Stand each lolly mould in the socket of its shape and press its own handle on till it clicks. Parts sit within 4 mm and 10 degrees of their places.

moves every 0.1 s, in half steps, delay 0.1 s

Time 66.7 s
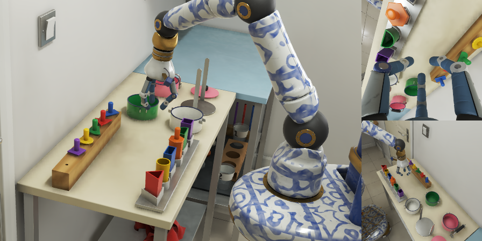C527 R492681636493600505404492526037t500473646i523513647m477513646e545590578

R405522584507528508500
R405526584507526508500
R408528583506522507500
R421526572504514506500
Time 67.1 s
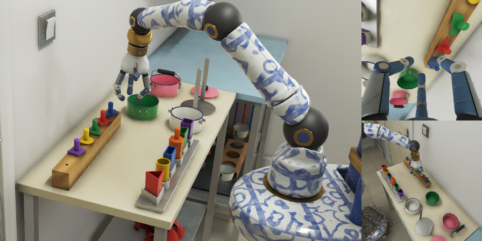C527 R473685654491599511411487543037t500473646i523513647m477513646e530608590

R437524557504508506500
R464516532502504505500
R486508511
hold
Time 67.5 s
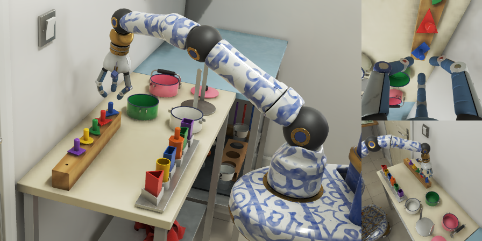C527 R462689663490599512413485548037t500473646i523513647m477513646e527621599

hold
R499516502t500505500i496498500m504498500
R499532502502498501500
R497540501t500505500i495497500m504498500
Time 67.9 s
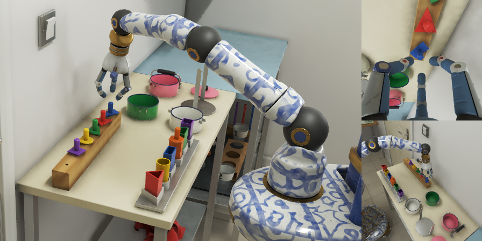C527 R462692663489599513414484548033t500476647i521512647m478512647e526621599

R497538501t500501499i498499499
R500534500t500506498i492496497m508496497
R502528501t500501499i498499499m502499499
R500514500t500506498i493496497m507496497
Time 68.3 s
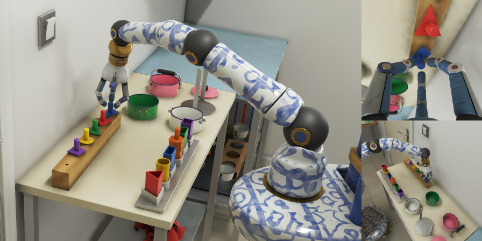C527 R462699664489598513413484547021t500481645i516509645m484509645e525623599

Rt500499502i502501502m498501502
R500500500t500501500i498499499m502499499
Rt500504498i494496497m506497497
Rt500501501i500500501m500500501
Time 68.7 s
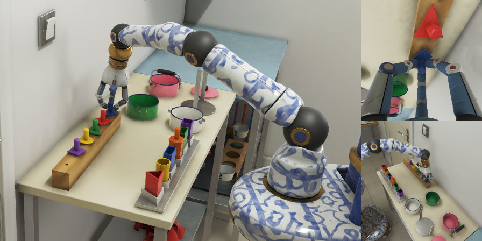C527 R462701664488598513413483547018t500482646i514508645m486508645e525624599

R500500500i502501502m500500502
Rt500500501i501500501m499501501
R500502500t500507497i491494496m509495496
Rt500512494i485491492m514492492
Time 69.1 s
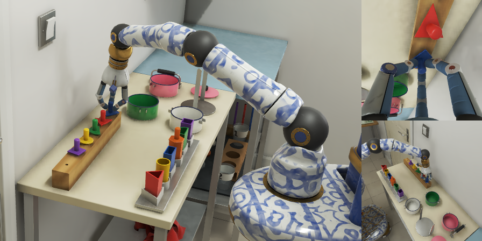C527 R462701664488598513413483547016t500483646i514508646m487508646e525624599

Rt500509496i489494495m510494495
hold
Ri490494495
Rm510495495
